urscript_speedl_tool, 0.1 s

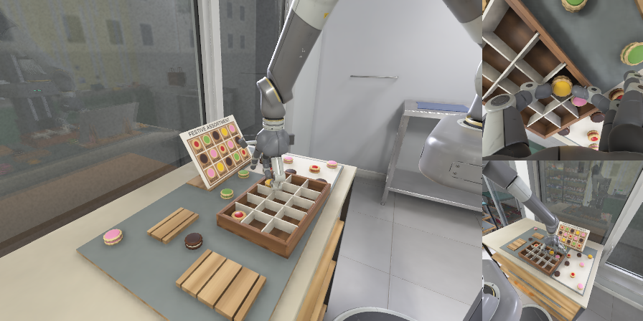R 89 363 648, 0 100 0, -18 0 98, 32, tips 0 -30 158, 30 114 166, 0 26 160, -30 114 166. Base. Camera 414, 0 41 91, 100 1 0

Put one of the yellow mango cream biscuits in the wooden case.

speedl(in_tool([0.000, 0.000, 0.000, 0.00, 0.00, 0.00]), a=5)
rq_move(207)
set_thumb([0.000, 0.000, 0.000])
set_index([0.000, 0.000, 0.000])
set_middle([0.000, 0.014, 0.001])
set_ring([0.000, 0.000, 0.000])
set_base([0.000, 0.000, 0.00])
